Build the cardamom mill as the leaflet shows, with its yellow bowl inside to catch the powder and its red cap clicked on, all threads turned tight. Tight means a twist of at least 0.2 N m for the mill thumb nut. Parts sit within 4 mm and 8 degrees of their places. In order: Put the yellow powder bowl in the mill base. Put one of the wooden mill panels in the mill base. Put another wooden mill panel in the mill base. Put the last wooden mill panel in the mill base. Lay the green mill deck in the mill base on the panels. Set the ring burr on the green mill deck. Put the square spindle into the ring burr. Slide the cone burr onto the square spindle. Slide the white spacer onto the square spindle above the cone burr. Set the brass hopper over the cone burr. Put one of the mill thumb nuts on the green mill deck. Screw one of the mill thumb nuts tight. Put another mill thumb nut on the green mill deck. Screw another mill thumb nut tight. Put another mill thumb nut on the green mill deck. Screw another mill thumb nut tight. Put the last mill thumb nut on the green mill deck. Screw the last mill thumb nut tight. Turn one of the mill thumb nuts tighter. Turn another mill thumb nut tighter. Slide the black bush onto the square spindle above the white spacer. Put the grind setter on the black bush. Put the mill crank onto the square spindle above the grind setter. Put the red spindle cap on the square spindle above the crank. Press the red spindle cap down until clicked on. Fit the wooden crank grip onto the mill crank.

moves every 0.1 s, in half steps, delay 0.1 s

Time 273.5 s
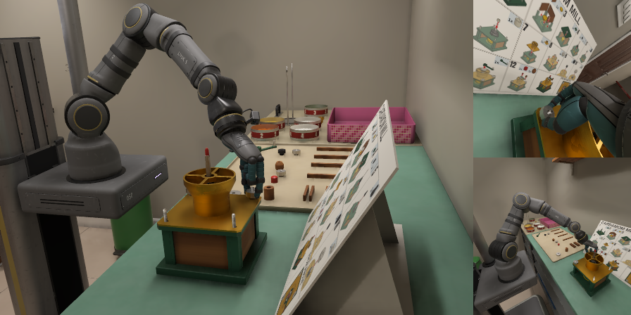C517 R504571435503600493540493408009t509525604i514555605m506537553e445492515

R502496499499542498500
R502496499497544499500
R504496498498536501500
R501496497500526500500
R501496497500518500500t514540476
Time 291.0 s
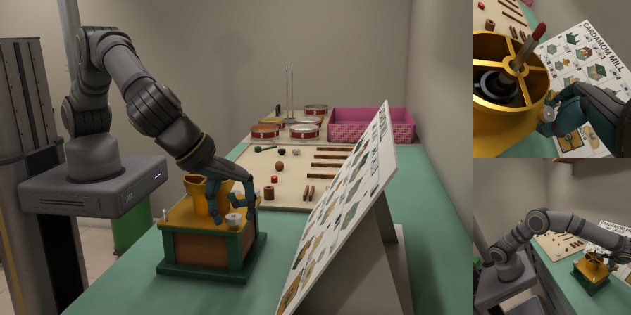C517 R495570405501600499597499523024t513514604i513565606m505537562e433503462

R513500512e513502507
R515500521
R520500526
R525498523
R530500514t500503500
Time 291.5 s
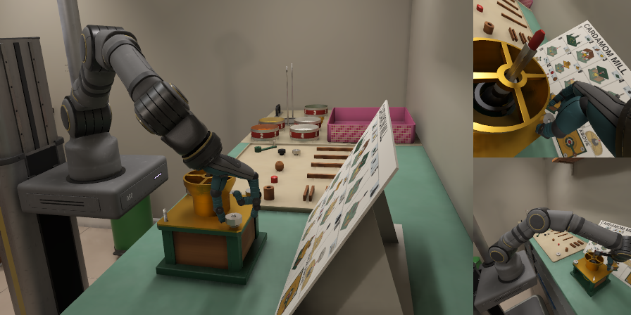C517 R498570408500600500597500523027t512511605i513565606m505537562e435503464

R533500504
R530500489t499506500
R527500478t497507500
R513500469t494507500
R500502464t491504499
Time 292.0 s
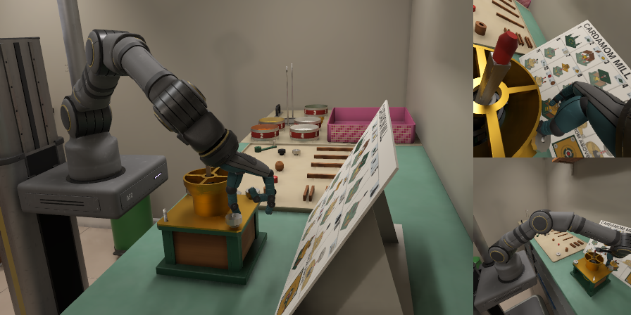C517 R504570409500600500597500523024t519514605i513565606m505537562e438506463

R485502465t491500499
R475502472t493496500
R468502485t495492500
R466502499t498491501
R471500510t501490501
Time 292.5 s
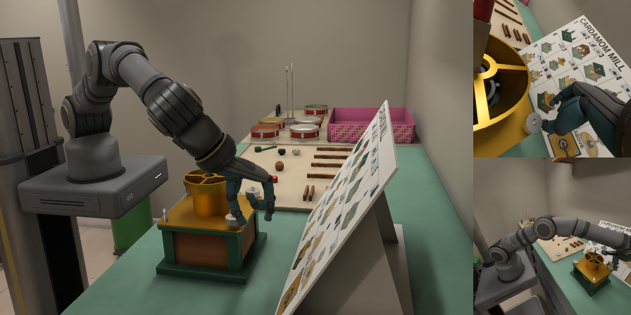C517 R502570403501600500597499523017t508521603i513565606m505537562e437510460

R479498521t503492501
R491500527t504495501
R499500530t505498500
R509500527t505500500
R518498522t504503500
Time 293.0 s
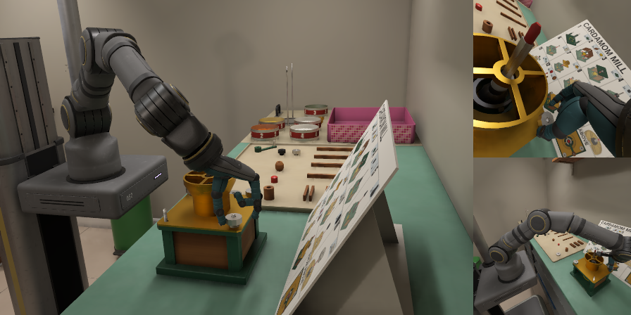C517 R498570406501600500597499523029t509509605i513565606m505537562e434503463

R526500512
R530500503t501505500
R530500487t500505500
R525500479t498506500
R513500469t495507499
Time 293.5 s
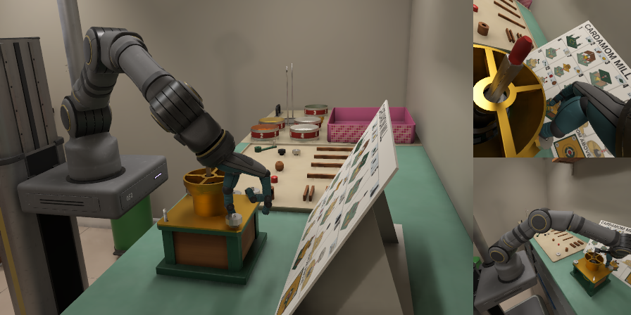C517 R503570410500600500597500523029t518510605i513565606m505537562e437504464

R500502464t492504499
R485502465t490501500
R473504473t491496500
R468504485t493492501
R465502497t496490501
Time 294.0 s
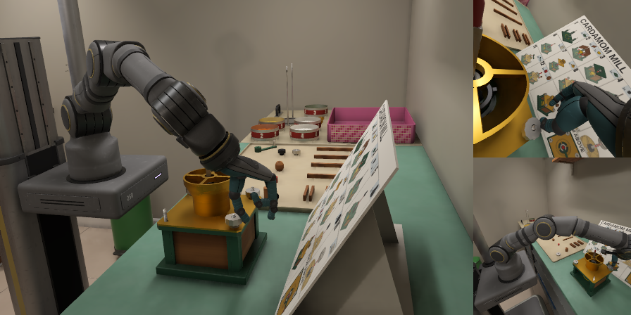C517 R504570404501600500597500523015t512523603i513565606m505537562e437510460

R471500510t500489501
R479500520t502491501
R489500528t504494501
R497500530501500502500t505497501
R509500527
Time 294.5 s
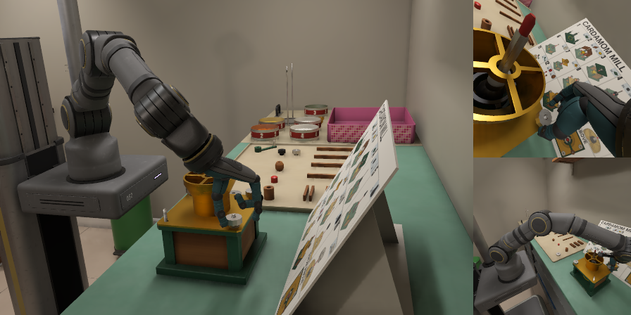C517 R498571406501600500597499523028t508510604i513565606m505537562e434505462

R520500521t503503500
R526500512t502505500
R530500503t501506500
R530500489t500507500
R527500478t498508499
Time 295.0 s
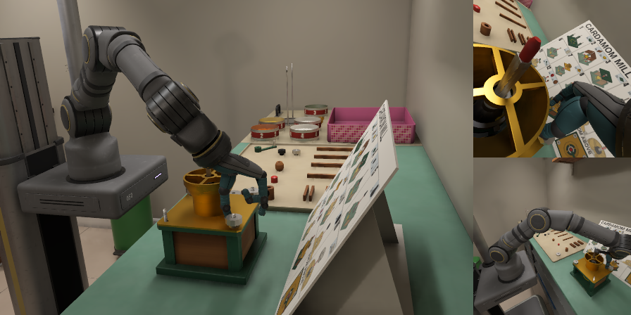C517 R501571410500600500597500523030t515508605i513565606m505537562e436503464

R515500468t495508499
R502500463t492505499
R485502465t491500500
R473502473t492496500
R468502485t494493501
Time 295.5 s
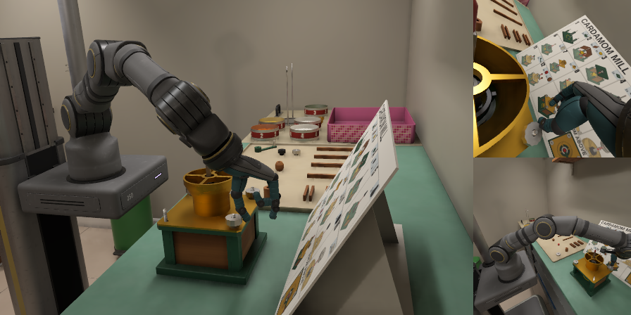C517 R505570406500600500597500523017t516522604i513565606m505537562e438510460

R465502497t497490501
R471500510t501490501
R479500520t503491501
R488500517t505493501
Rt505497500
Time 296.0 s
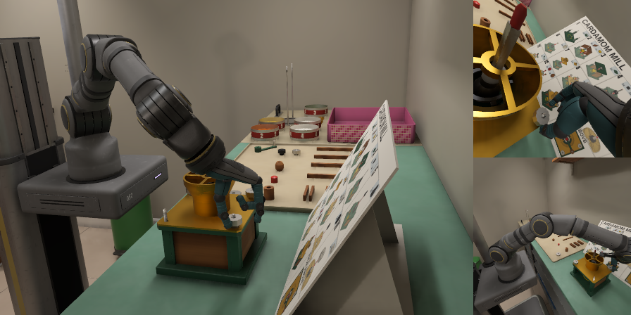C517 R498571404500600500597500523025t507513604i513565606m505537562e435506461

Rt504499500
Rt502503500
Rt501504500
R501498502
R501498511t500504500
R504498521
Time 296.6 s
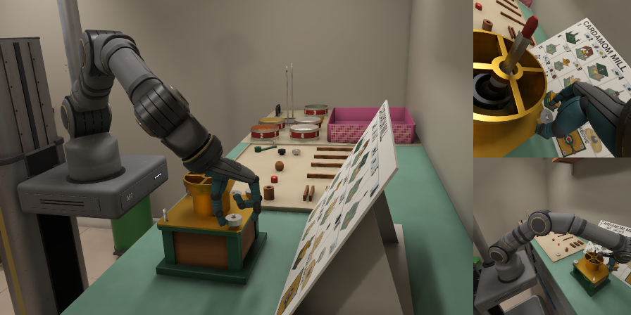C517 R498571406500600500597500523027t512511605i513565606m505537562e434505462

R511500526t500504500
R521500523t501504500
R530500514t501505500
R533500504t501506500
R532500488t499507499
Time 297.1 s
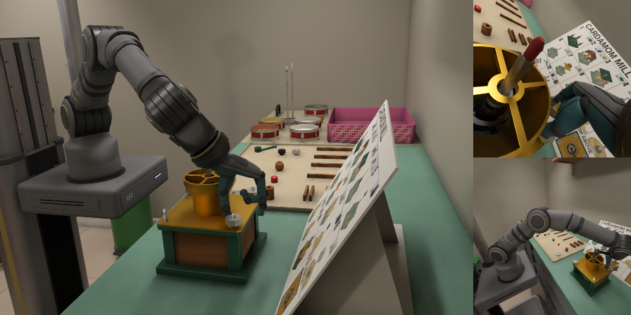C517 R501571410500600500597500523027t515511605i513565606m505537562e435503464

R526500476
R512500467t495505499
R498502465t494501500
R484502468t494498500
R476502474t495495501
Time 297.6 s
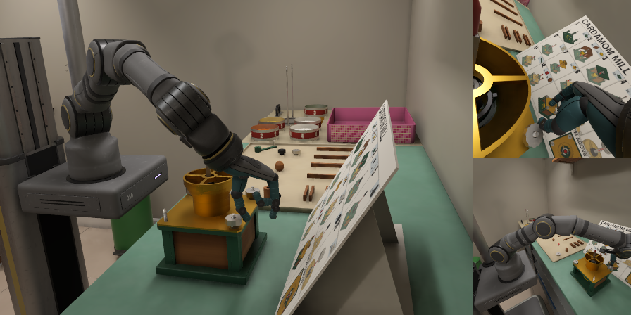C517 R505571405500600500597500523017t514522604i513565606m505537562e438509461

R468502485t496492501
R465502497t499490501
R470500511t501490501
R478500518t503491501
R487500515t505494501
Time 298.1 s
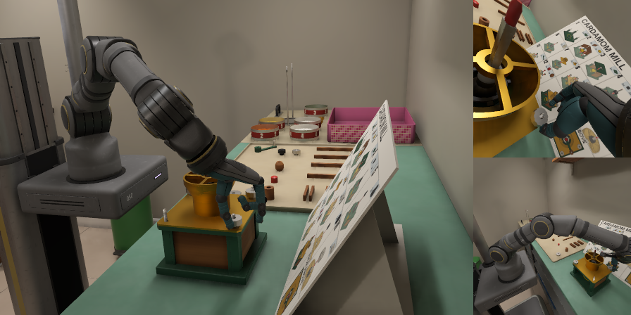C517 R499571404500600500597500523024t507514604i513565606m505537562e435508460

Rt506497500
Rt504501500
R500500500t501503500
Rt500504500
R501498502
R501500511t500504500
R504500521e504484518
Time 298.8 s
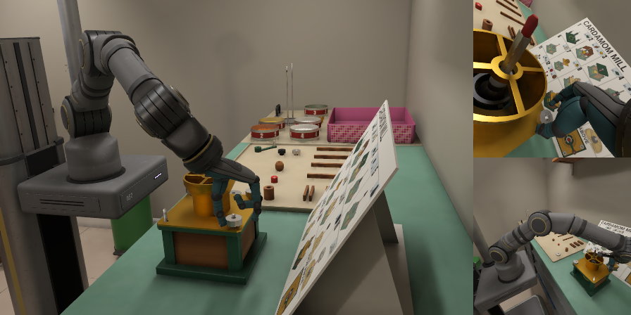C517 R498571405500600500597500523027t512511605i513565606m505537562e434505461

R511500526t501504500
R521498523t502505500
R530500514t503506499
R534500505t501507499
R533500490t499508499
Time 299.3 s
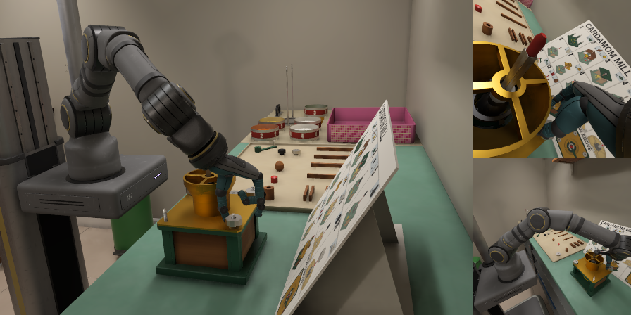C517 R500571410500600500597500523028t514510605i513565606m505537562e436503464

R527500478t497507499
R513500469
R500502464t494501500
R485502470t494498500
R478502473t494495501
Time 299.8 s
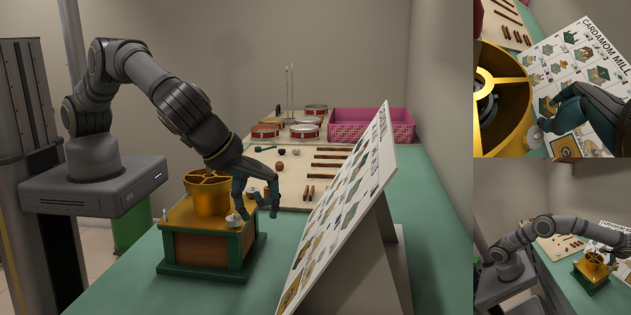C517 R505571406500600500597500523017t516522603i513565606m505537562e438510461

R482502473t495492501
R487502470t497488502
R482500482t500491501
R467500501499500503500t502497500
R464500522496500513500t503500500
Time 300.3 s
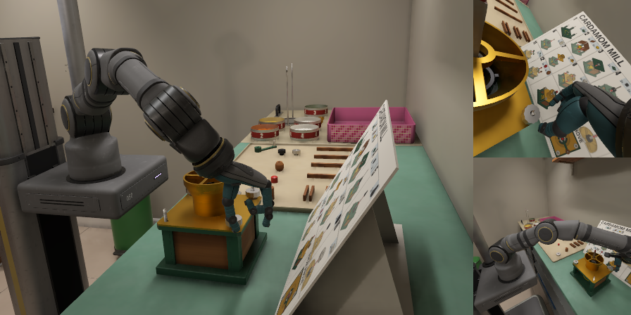C517 R501571400500600500597500523024t509514605i513565606m505537562e437514457

R471500532493500526500
R487500527495500525500
Rt501500500
hold
hold
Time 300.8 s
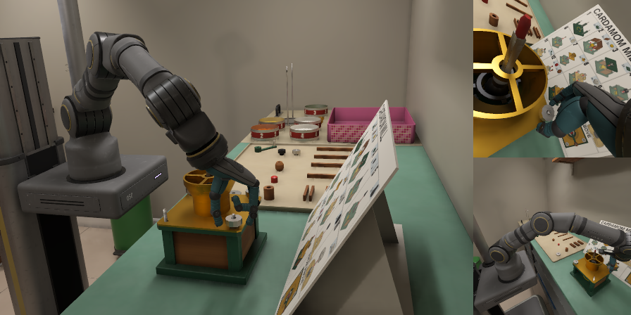C517 R496571405487599497596513523024t512514604i513565606m505537562e438506463

hold
Rt500503500i500497500
Rt501506499i501493499
Rt500502500i500497500
hold
Rt500501500i500498500
Rt500504500i500494500
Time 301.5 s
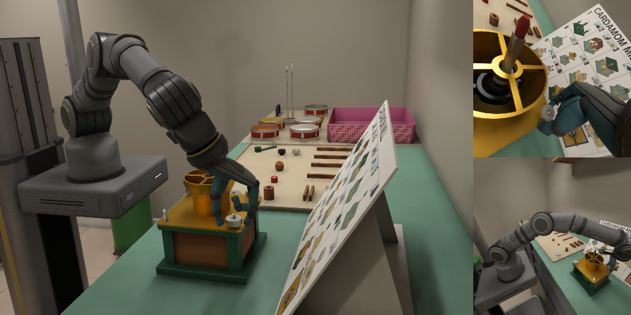C517 R495571405486599497596514523020t513517604i513562606m505537562e438507463

hold
Rt500504500i500494500
Rt500504500i500499499
Rt500501500
Rt501514496i502483494m500500499
Rt503529488i505468486m500500497
Rt505539480i508460477
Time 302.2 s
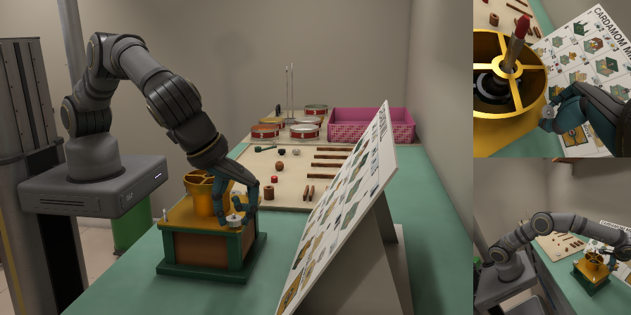C517 R495571405486599497596514523012t513522604i513557605m505537562e438507463

Rm500500497
Rt506538480m500500497
Rt506538479
Rm500500497
hold
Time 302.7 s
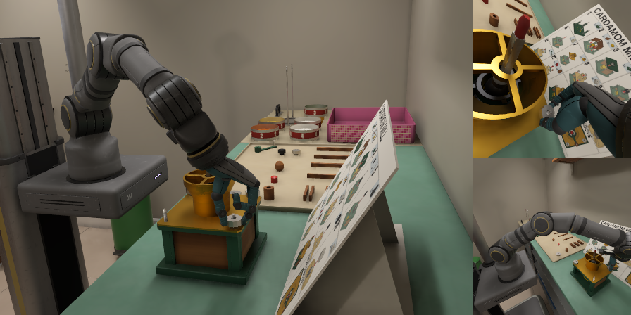C517 R496571405487599497596514523010t512523604i513555605m505537557e438507463

R500498500498502501500
R500500500498508501500m500500498
R500500500500516500500
R500500500500528500500
R499498498500538500500
R499498498500544500500
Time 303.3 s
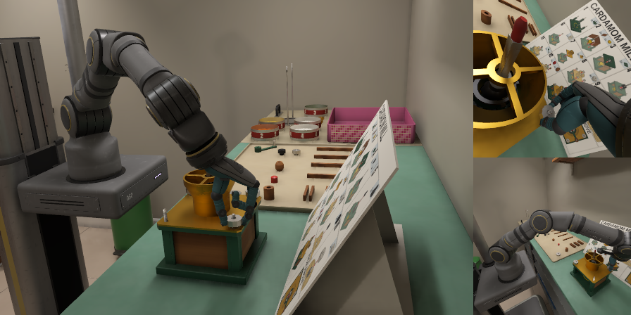C517 R496571405487599498598513514010t512524604i513555605m505537554e437505464

R501498497501546502500
R501498497499546503500
R500500500498546501500
R500498500498544501500
R499498498500544500500t510538479m500501499
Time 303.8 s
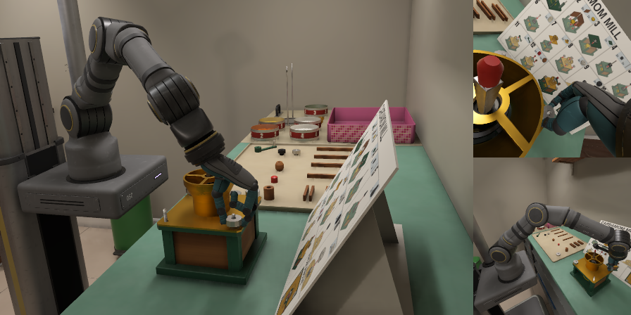C517 R496571405486599503598514483010t510523604i513555605m505537554e438499470

R499498498500544500500
R499498498500546500500
R499498498501546502500
R499498498501544502500
R499498498498534501500
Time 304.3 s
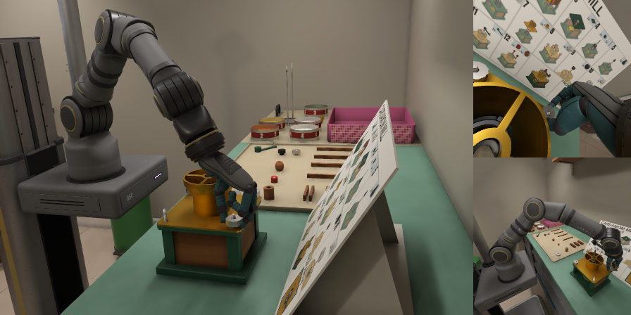C517 R496571405489599507585513450010t509523604i514555605m505538553e440496476

R499498498498524501500t513538478i507463478
R499498498500518500500
R499498498501516502500
R500500500500498500500
Rt515538478
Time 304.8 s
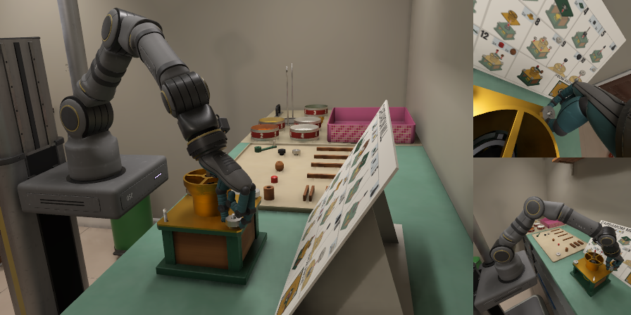C517 R496572405491599510571513431010t507523603i514554605m505538553e442496480

hold
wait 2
Rt511529488i504473487
Rt504509498i501491498
Rt500499500i500501500
Rt500499500i500501500
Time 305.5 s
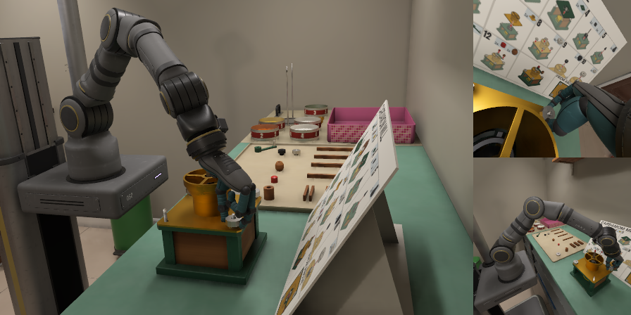C517 R496572405491599509574513434012t508522604i514555605m505538553e441496479

Rt501499500i500502500
Rt501498500i500502500
Rt502493500i500506500m500499502
Rt504493500i499508500m500499505
Rt504496500i499505500m500498506
Rt503500500i499501500m500499506
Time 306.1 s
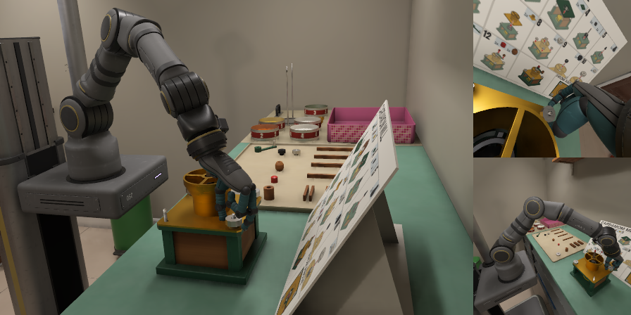C517 R496572405491599509574513434019t509517604i514560605m505537554e441496479

Rm500500505
Rt501501501
hold
Rm500500501
hold
hold
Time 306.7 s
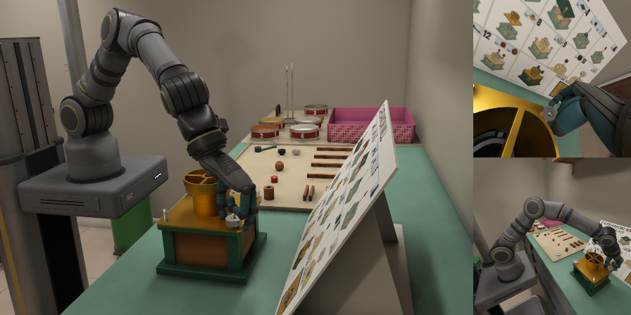C517 R496572405491599509574513434022t513515605i513563605m505537562e441496479

R500486500
R500472500t500498500i500502500
R500452500500498500500
R502436504500496500500
R504418513500494500500
R508406525499492498500
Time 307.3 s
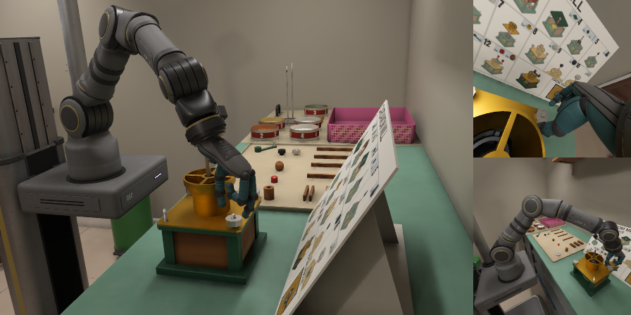C517 R496564405490599509574513434024t513514605i513565605m505536562e440494481

R511404544499488498500
R517410561499486498500
R522424580500484500500
R528440596499482498500
R530458608499482498500
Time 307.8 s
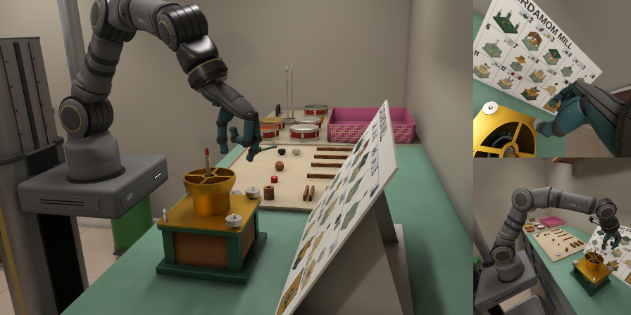C517 R499544416491599507580511441024t513514605i513565605m505536562e434487488

R531470614499482498500
R532482618500482500500
R533490620500480500500
R534496622499480498500
R534502622499482498500
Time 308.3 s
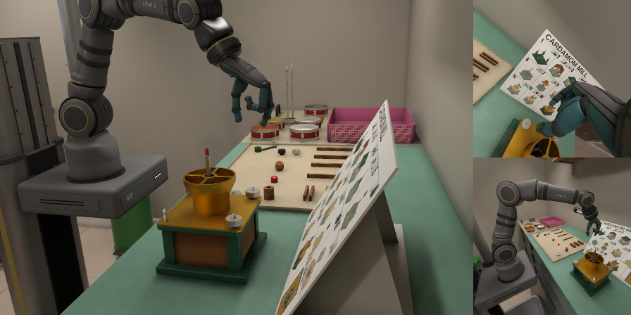C517 R506537442491600505588510454024t513514605i513565605m505536562e425481498

R534508622499482498500
R533512620501482497500
R533514620501482497500
R533518620501482497500
R533520620499482498500
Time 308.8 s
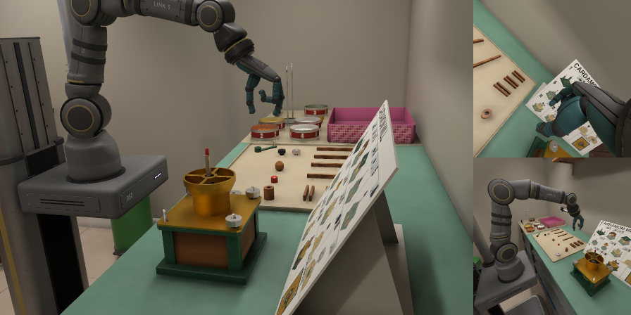C517 R513539470493600502594508467024t513514605i513565605m505536562e419479503

R532524618499482498500
R532526618501482497500
R534528617501482497500
R533530615501480497500
R533532615501480497500
